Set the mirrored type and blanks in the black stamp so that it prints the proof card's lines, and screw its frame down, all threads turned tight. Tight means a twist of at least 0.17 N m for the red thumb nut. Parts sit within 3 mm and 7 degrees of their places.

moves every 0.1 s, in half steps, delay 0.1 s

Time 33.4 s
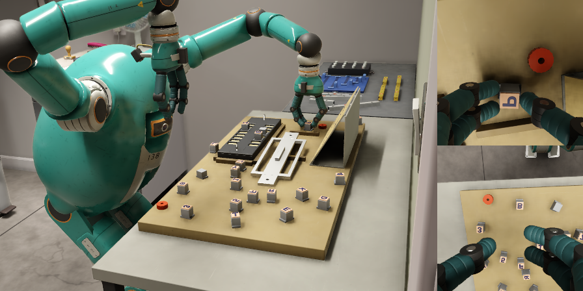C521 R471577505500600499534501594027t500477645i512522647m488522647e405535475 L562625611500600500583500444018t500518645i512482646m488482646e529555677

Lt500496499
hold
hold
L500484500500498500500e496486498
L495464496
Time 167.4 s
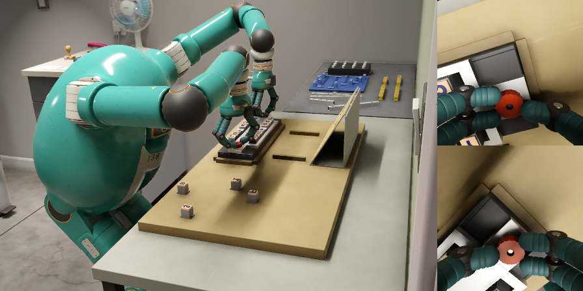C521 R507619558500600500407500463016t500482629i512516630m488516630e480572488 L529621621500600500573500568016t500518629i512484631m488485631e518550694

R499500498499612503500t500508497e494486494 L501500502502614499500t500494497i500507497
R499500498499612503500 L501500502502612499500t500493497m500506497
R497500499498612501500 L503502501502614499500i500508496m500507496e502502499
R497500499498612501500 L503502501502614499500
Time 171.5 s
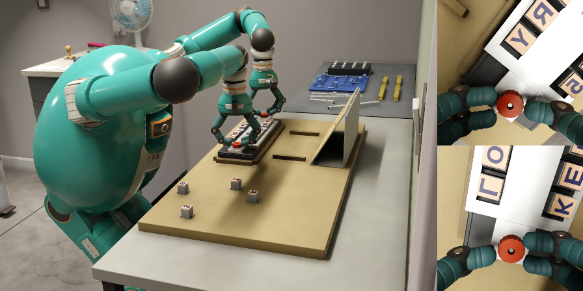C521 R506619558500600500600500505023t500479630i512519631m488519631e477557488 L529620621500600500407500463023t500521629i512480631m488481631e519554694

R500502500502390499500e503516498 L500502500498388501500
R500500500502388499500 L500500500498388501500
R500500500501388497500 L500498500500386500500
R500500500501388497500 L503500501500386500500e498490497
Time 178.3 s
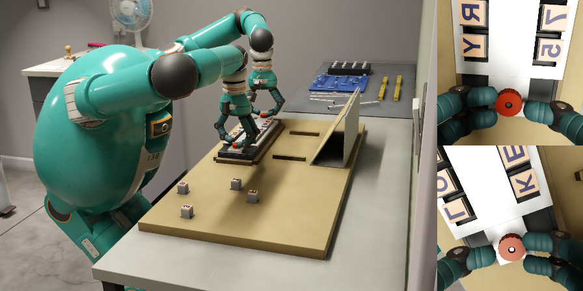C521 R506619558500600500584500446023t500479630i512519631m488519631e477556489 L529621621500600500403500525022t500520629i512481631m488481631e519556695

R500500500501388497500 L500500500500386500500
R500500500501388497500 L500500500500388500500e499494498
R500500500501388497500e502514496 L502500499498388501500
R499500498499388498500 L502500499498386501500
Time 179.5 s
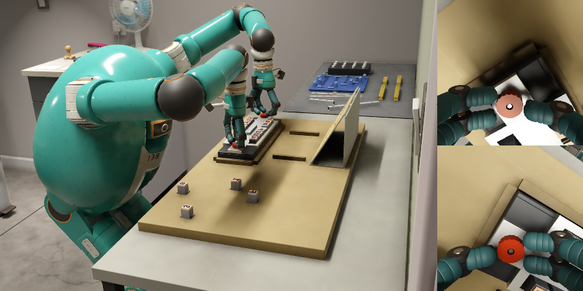C521 R507619557500600500467500594023t500479630i512519631m488519631e479566487 L529621621500600500563500422023t500520629i512481631m488481631e518552694

R501500502501388497500e504512502 L498500501498388501500e496492500
R500500500501388497500 L498500501498386501500
R500500500501388497500 L500500500498386501500
R500502500501388497500e503514501 L500500500500388500500
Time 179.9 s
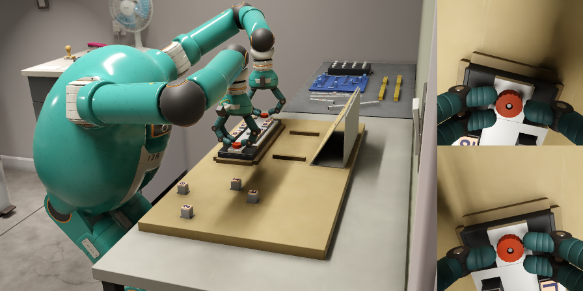C521 R507619558500600500405500531023t500479630i512519631m488519631e480570488 L529621621500600500600500504023t500520629i512481631m488481631e518551694

R500500500501388497500 L501500502500388500500e497492499
R500502500501388497500 L498502501498386501500
R500502500501388497500 L498502501498386501500
R501504502501388497500e504512502 L498504501498388501500e497494499
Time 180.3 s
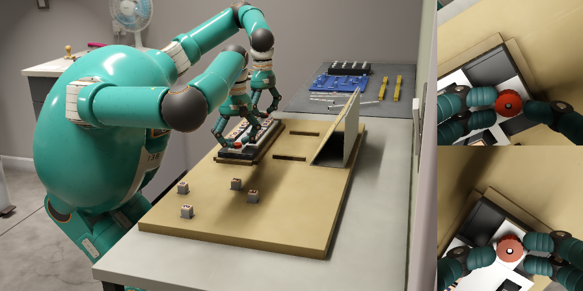C521 R507619558500600500408501460023t500479630i512519631m488519631e480572488 L529621621500600500571500570023t500520629i512481631m488481631e517550694

R501504502500396500500 L500504500500396500500
R498504501500434500500 L499502498500434500500
L500502500500474500500
R500500500500496500500
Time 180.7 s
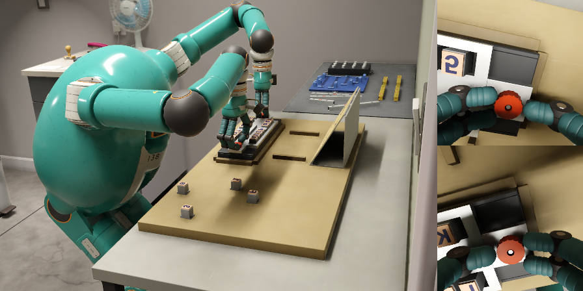C521 R507620558500600500447500415023t500479630i512519631m488519631e481575488 L529621621500600500519500598023t500520629i512481631m488481631e517549694

hold
hold
Rt500505500i500495500m500496500 L502500499500502500500t500495500i500505499m500505499
R500498500500502500500t500506500m500495500 Li500506499m500506499
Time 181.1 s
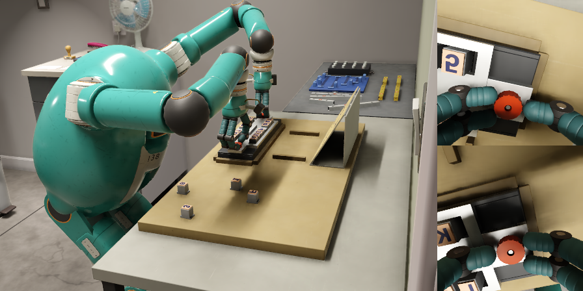C521 R507620558500600500447500415021t500480630i512518631m488518631e481575488 L529622621500600500519500598021t500519629i512482631m488481631e517549694

R500498500500504500500t500503500i500494500m500495500 L499500498500504500500t500495501
R500500500500512500500t500499499i500499499m500495500 L499500498500510500500t500501500i500501500m500501500
R499500498500546500500t500502498i500497498m500499499 L500500500500546500500t500498498i500502498m500502498
R500500500500582500500t500505497i500495497m500497498 L500500500500584500500t500494496i500504497m500504497
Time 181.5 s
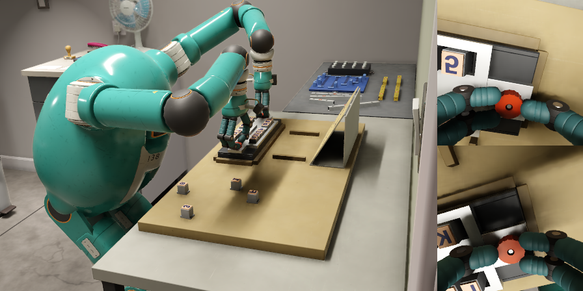C521 R507620558500600500441500420018t500481630i512516631m488515631e481575488 L529621621500600500526500596017t500518630i512484631m488484631e517549694

R500500500498602501500t500509496i500494497m500495497e497484499 L500500500500604500500t500492496i500506497m500505497e500502500
R500500500499610503500t500508496i500494497m500495497 L503500501502610499500
R500500500499612503500t500508496i500493497m500494497 L502500499502612499500m500506497
R500500500499612503500e497486499 L502500499502614499500i500507497m500507497
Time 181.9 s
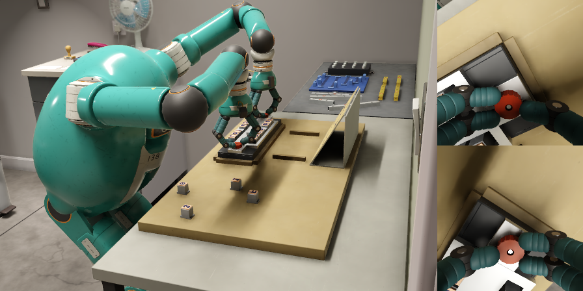C521 R507620558500600500400500492016t500482629i512515631m488515631e480572488 L529621621500600500591500542016t500517629i512484630m488484630e518551694

R499500498499612503500 L502500499502614499500
R497500499498612501500 L502500499502614499500e500498500
R497500499499612503500 L500500500500612500500
R497500499499612503500e496480500 L500500500500612500500
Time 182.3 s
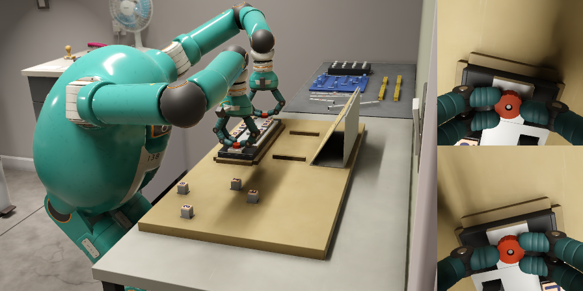C521 R507620558501600500420501560016t500482629i512515631m488515631e480570488 L529621621500600500596500471016t500517629i512484631m488484631e518551694

R497500499499612503500 L502500499502612499500
R497502499499612503500 L502502499502614499500
R498502501499612503500 L500502500502614499500
R498502501499612503500e497484499 L500502500500612500500
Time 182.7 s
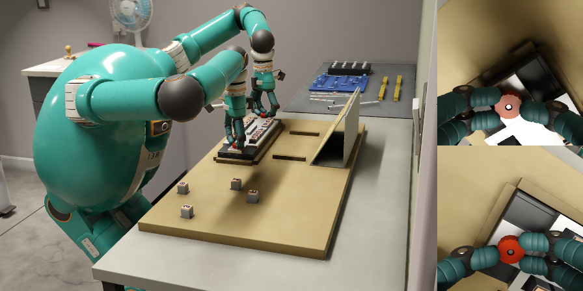C521 R507620558501600500489500599016t500482629i512515631m488515631e479567487 L529621621500600500543500410016t500517629i512484631m488484631e519551694

R498502501499612503500 L500502500500612500500e499506503
R498502501499612503500 L500500500500614500500
R498502501499612503500 L500500500502614499500
R498502501499612503500 L500500500502614499500
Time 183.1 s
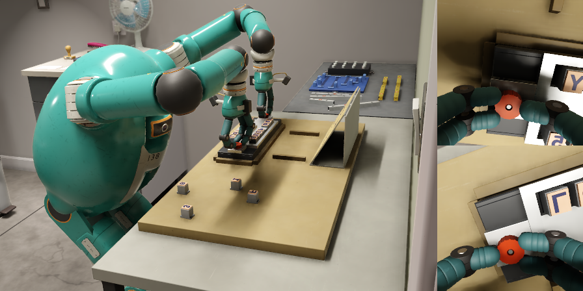C521 R507620558501600500573500568016t500482629i512515631m488515631e478563488 L529621621500600500453500412016t500517629i512484631m488484631e519554694

R498502501499612503500e497482502 L500500500500614500500e500502500
R498500501499612503500t500507497m500493496 L500500500500612500500
R498500501499612503500 L500502500500612500500
R498502501499612503500 L500502500500614500500e499502503
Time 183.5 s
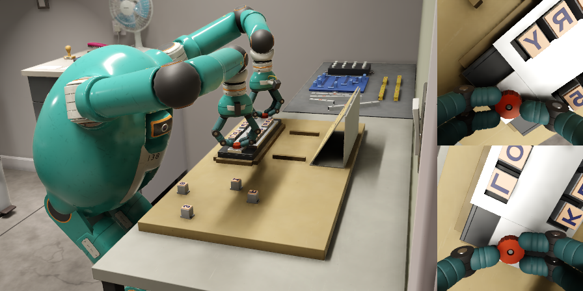C521 R507620558500600500600500493016t500483629i512515631m488515631e477559488 L529622621500600500403500475016t500517629i512484631m488484631e519555694

R498502501499612503500 L500500500500614500500
R498502501499612503500e495478503 L500500500502612499500
R498502501499612503500 L500502500502612499500
R498500501499612503500 L500502500500614500500
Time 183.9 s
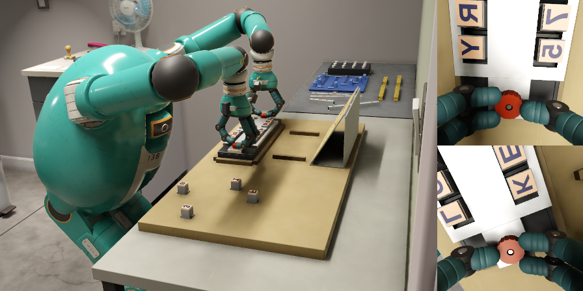C521 R507620558500600500570500429016t500483629i512515631m488515631e477556489 L529622621500600500411500545016t500517629i512484631m488484631e519555695

R500502500499612503500 L500500500500614500500e499502503
R500502500499604503500 L500500500502606499500
R500500500498566501500 L500502500502566499500
R498500501498526501500 L500502500500526500500
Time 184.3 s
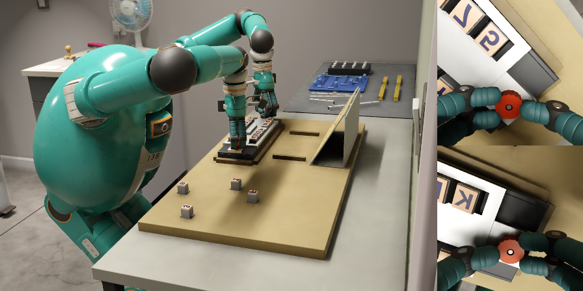C521 R507620558500600500499500400016t500482630i512515631m488515631e476553490 L529622621500600500471500596016t500517629i512484631m488484631e520556695

hold
hold
R498502501500498500500t500505498i500494497m500494497 L500500500500496500500t500495498i500505498m500505498
R498502501500488500500t500502499i500498499m500498499 L500500500500488500500t500498499i500502499m500502499
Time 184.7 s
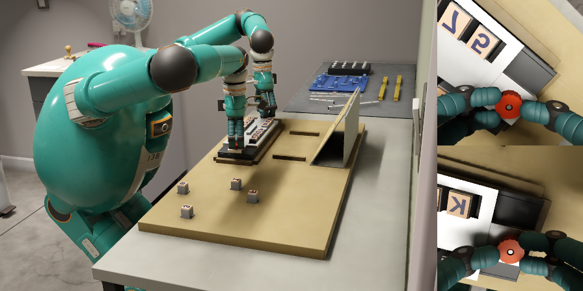C521 R507620558500600500496500400016t500482630i512515631m488515631e476552490 L529622621500600500473500596016t500517629i512484631m488484631e520556695

R498500501502450499500t500499500i500501500m500501500e499502498 L500500500500452500500t500501500i500499500m500499500
R498498501502410499500t500498500i500502500m500502500 L500498500498414501500t500502500i500498500m500498500e498494497
R500496500502388499500t500497500i500503500m500504500 L499496498498392501500t500503500i500497500m500497500
R500496500501384497500t500497500m500503500 L501496497498388501500
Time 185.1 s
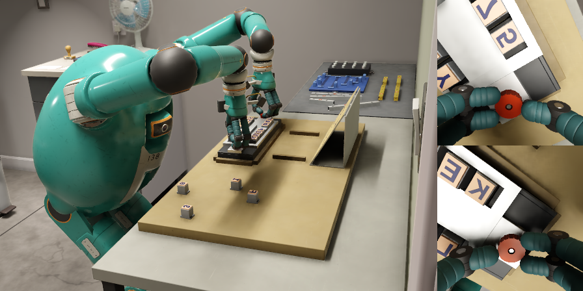C521 R506619558500600500549500413020t500481630i512518631m488517631e477554489 L529621621500600500428500569019t500519629i512483631m488482631e519556695

R500498500501382497500t500499500i500502500 L502498499500388500500t500501500i500498500m500498500e499492498
R500500500501382497500 L500498500500386500500
R500500500501384497500i500500499e502514496 L499500498498386501500
R499500498501384497500 L500500500498388501500
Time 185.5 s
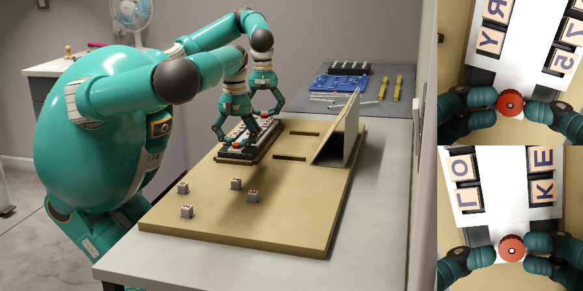C521 R506619558500600500598500481023t500479630i512519631m488519631e477558488 L529621621500600500400500493022t500520629i512481631m488481631e519555694

R502500499502382499500 L500500500498388501500e498492497
R502502499502384499500 L500500500498388501500
R500500500501384497500 L502500499500386500500
R500500500501382497500e504510502 L502500499500386500500
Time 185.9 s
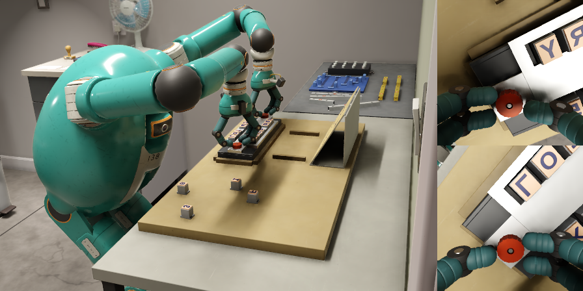C521 R506619558500600500579500561022t500480630i512519630m488519631e478563488 L529621621500600500438500422022t500520629i512481631m488481631e519554694

R500500500501382497500 L500500500498388501500
R500500500501382497500 L501500502498388501500e496492500
R500502500501384497500 L501502502498388501500
R502500499501384497500 L500500500500386500500
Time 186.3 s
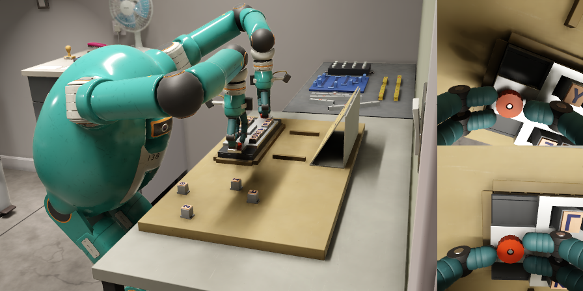C521 R506619558500600500505500600022t500480630i512519630m488519631e479566487 L529621621500600500515500401022t500520629i512481631m488481631e518552694

R502500499499384498500e504510502 L500500500500386500500
R500502500499384498500 L501500502498388501500
R500504500502382499500 L501500502498388501500e496492500
R500506500502390499500 L500500500498388501500
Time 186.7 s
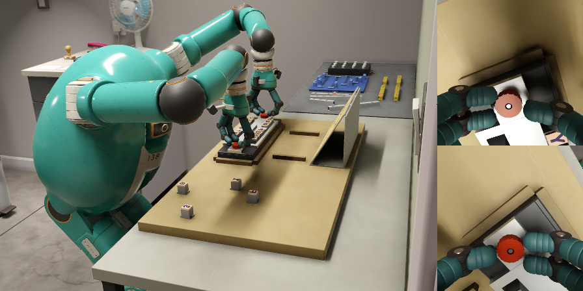C521 R507619558500600500435500576022t500480630i512519630m488519631e479568488 L529621621500600500577500437022t500520629i512481631m488481631e518552694

R500504500502430499500 L500500500500388500500
L498500501500388500500e497490499
R500500500500496500500 L498502501498386501500
L498502501498386501500
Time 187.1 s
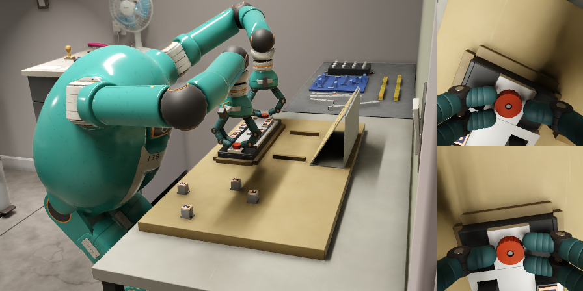C521 R507620558500600500410500543022t500480630i512519630m488519631e480571488 L529621621500600500599500514022t500520629i512481631m488481631e518550694

L500504500498388501500
L500504500500396500500
L500504500500432500500e499494498
hold
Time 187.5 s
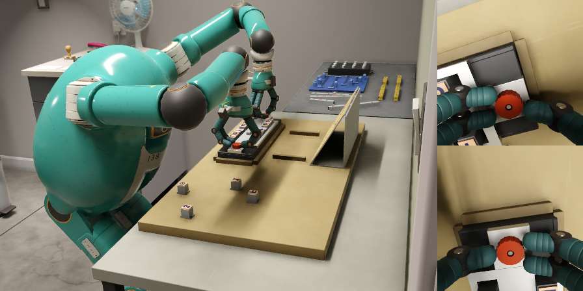C521 R507620558500600500410500543022t500480630i512519630m488519631e480571488 L529622621500600500561500579022t500520629i512481631m488481631e518550694

hold
hold
R501500502500502500500t500504500i500496500m500496500 L500498500t500495501i500505500m500505500
Rt500505500i500495500m500495500 L500498500500502500500
R501500502500502500500t500502500m500495500 L500498500500504500500t500495500i500505499m500506499
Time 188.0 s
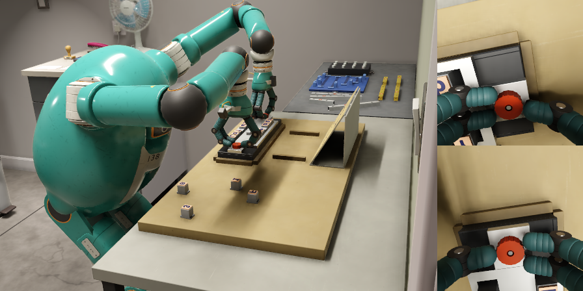C521 R507620558500600500410500544019t500481630i512517630m488517631e480571488 L529622621500600500558500582018t500518630i512483631m488482631e517549694

R500500500500510500500t500499500i500498500m500495500 L499500498500510500500t500500499i500501499m500501499
R500500500498548501500t500503498i500497499m500497499e499486503 L500502500500544500500t500494496i500506497m500506497
R500500500498588501500t500511494i500492496m500493496 L500502500500580500500t500487491i500511494m500511494
R500500500498608501500t500514492i500490495m500490494 L500500500500600500500t500482489i500515492m500515492
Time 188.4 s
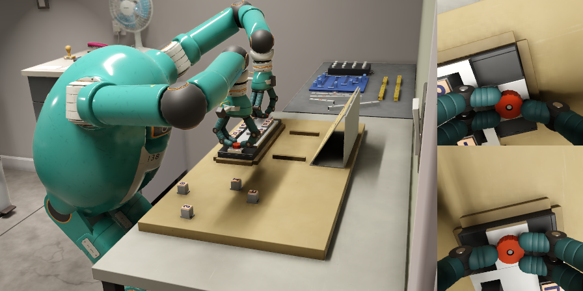C521 R507620558500600500423500564016t500482630i512515631m488515631e480569488 L529622621500600500574500567016t500517629i512484631m488484631e518550694

R500500500499614503500i500489494m500489493 L502500499502606499500t500483489
R500500500499616503500t500514491i500488493m500488492e497484499 L502500499502606499500t500482489i500516492e502500496
R500502500499616503500t500516490i500487492m500486491 L502500499502608499500m500516491
R500502500498616501500i500486492 L500502500502608499500i500516491
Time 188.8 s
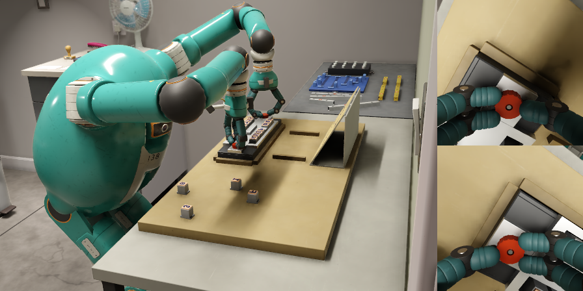C521 R507620558500600500485500599015t500482629i512515631m488515631e479567488 L529622621500600500600500506015t500517630i512484631m488484631e518551694

R500502500499618503500t500517490e497482502 L500502500502608499500
R500502500499618503500 L503502501502608499500
R501502497499616503500 L503504501500606500500
R499502498499616503500 L503504501500608500500
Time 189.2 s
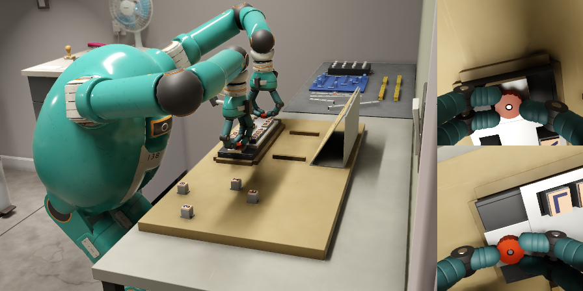C521 R507620558500600500565500576015t500483629i512515631m488515631e478563488 L529622621500600500574500433015t500517630i512484631m488484631e519552694

R499502498499616503500e496482500 L503504501502608499500e500502500
R499502498499616503500 L503504501502608499500
R497502499499616503500 L503504501502606499500
R497502499498618504500 L502504499502606499500
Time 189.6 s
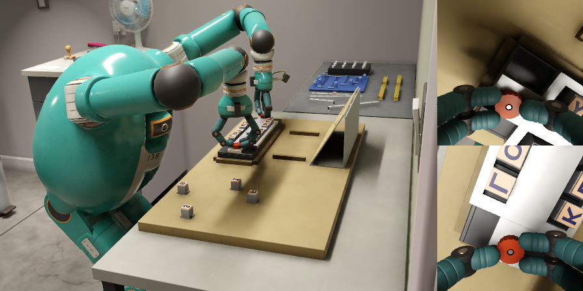C521 R507620558500600501600500501015t500483629i512515631m488515631e478560488 L529622621500600500505500400015t500517630i512484631m488484631e519553694

R497502499498610504500e496480505 L503504498502608499500e503502498
R497502499499568503500 L502504499500608500500
R497504499500526500500 L502504499500602500500
L502504499500564500500
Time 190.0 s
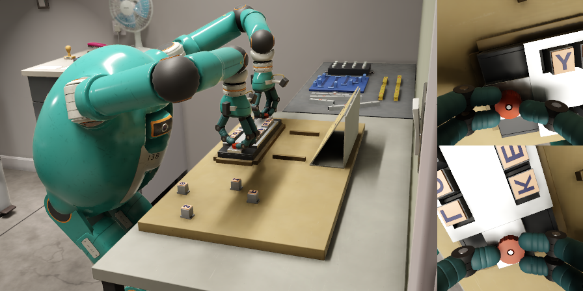C521 R506620558500600500575500434015t500483630i512515631m488515631e477557488 L529622621500600500426500432015t500517630i512484631m488485631e519554694

L503504498500526500500
hold
hold
R498502501499542503500 L502504496499540498500
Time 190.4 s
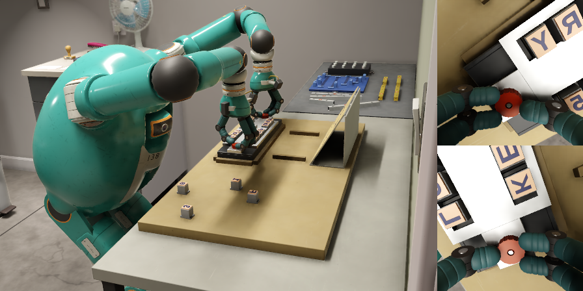C521 R506620558501600500575499434015t500483629i512515631m488516631e477557488 L529622621500600500415500448015t500517630i512483631m488486631e519554694

R498504501499576503500 L502504496499572498500e500496496
R497504499499560503500t500516490i500486491m500483490 L503502493500556500500i500519490m500513492
R495504496501524502500 L502502492500522500500
Rt500515491m500480489 Li500519489m500510493
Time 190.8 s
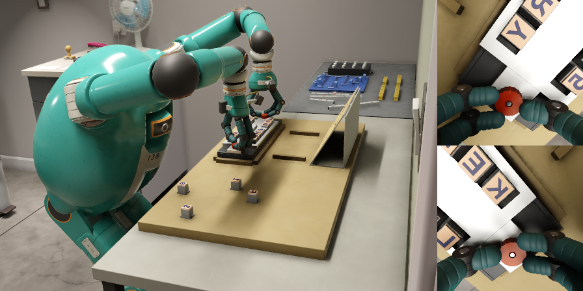C521 R507620558500600500547500411015t500484629i512514631m488518631e477556489 L529622622500600500402500479014t500517629i512482631m488489630e519554695

hold
Rt500511494i500491494m500485492 Lt500487492i500515492m500507495
R495502496t500504498i500497498m500494498 L503500491t500495498i500506498m500503499
Rt500499500i500501500m500501500 Lt500501500i500499500m500499500
R495500496t500498500i500502500m500502500 L503498491t500502500i500498500m500498500
Rt500496500i500504500m500504500 Lt500504500i500496500m500496500
R495496496 L501494490m500496500
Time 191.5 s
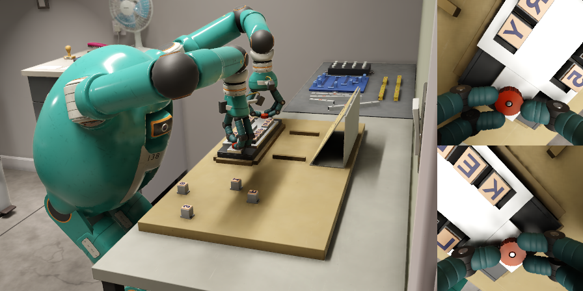C521 R507620558500600500545500411017t500483629i512515631m488519632e477556489 L529622622500600500402500480016t500518630i512481632m488488630e519554695

R496492498t500498500m500501500 L502490492t500503500i500499500m500496500
R499482498i500501500 L502480492t500501500
R502476499i500501500 L500474496
R503470501i500502500 L498470501t500499500m500497500
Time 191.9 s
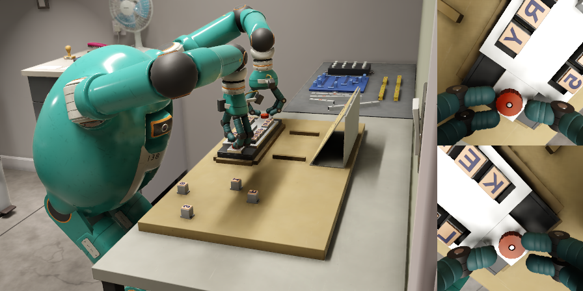C521 R506618558500600500545500411023t500480629i512518631m488521632e476555489 L529620620500600500402500480023t500521629i512479632m488483631e519553694

R500470500m500499499 L499470503
R500480500 L500480500500500500500i500501499
R500494500m500499499
hold
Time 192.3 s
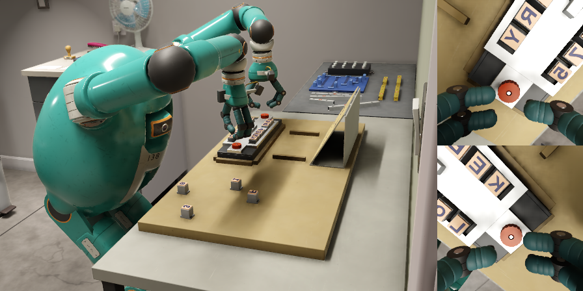C521 R506612558500600500545500411023t500480629i512519631m488521631e475552489 L529614620500600500402500480023t500521629i512479631m488481631e518552694

Rt500500501m500499500
R499496498t500495501i500504500m500504500 L501496502t500504500i500496500m500496500
R496474491t500487501i500513500m500512500 L504474509t500513501i500488500m500487500
R494450483t500484506i500520511m500520511e477472491 L506450517t500516506i500480511m500480511
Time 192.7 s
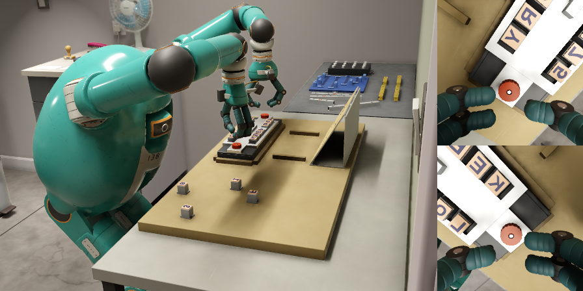C521 R506611557500600500546500411027t500477630i512521631m488522631e475552489 L529613621500600500402500480027t500522629i512478631m488479631e518552694

R493438478t500483513i500516513m500516513 L507438522t500518513i500484513m500484513
R493436478t500488512 L508438523t500512512
R493438478t500493508i500505505m500505505 L508438523t500507508i500495505m500494505
R491438479 L507438522
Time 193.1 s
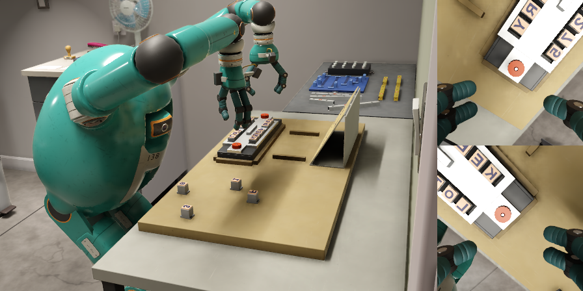C521 R504598553500600500546500411065t500458642i512540644m488540643e470547486 L531600625500600500402500480065t500542642i512460643m488460643e515550698

R490438478 L507438522
R491442479 L509442521
R497464488t500500499 L506464513
R500488496 L502488503t500501500
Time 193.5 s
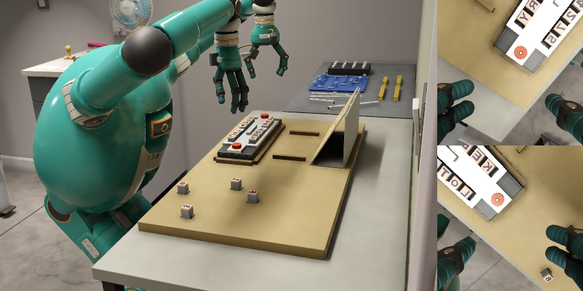C521 R502585548500600501545500411069t500457644i512543645m488543645e465542485 L532587630500600500402500480069t500543644i512457645m488457645e512548699

L500500500
hold
hold
hold
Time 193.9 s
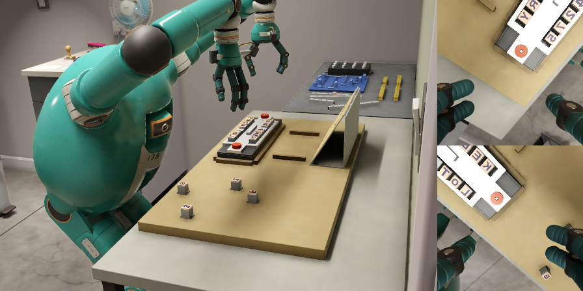C521 R502585548500600500546500411069t500456644i512543645m488543645e465542485 L532587630500600500402500480070t500544644i512457645m488457645e512548699

hold
hold
hold
hold
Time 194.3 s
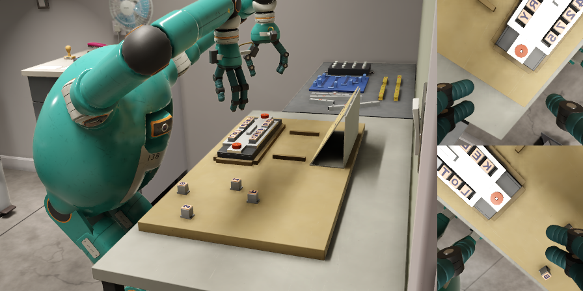C521 R502585548500600500546500411069t500456644i512543645m488543645e465542485 L532587630500600500402500480070t500544644i512457645m488457645e512548699

hold
hold
hold
hold
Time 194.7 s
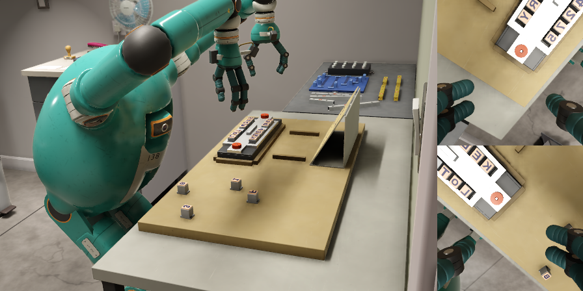C521 R502585548500600500546500411069t500456644i512543645m488543645e465542485 L532587630500600500402500480070t500544644i512457645m488457645e512548699

done
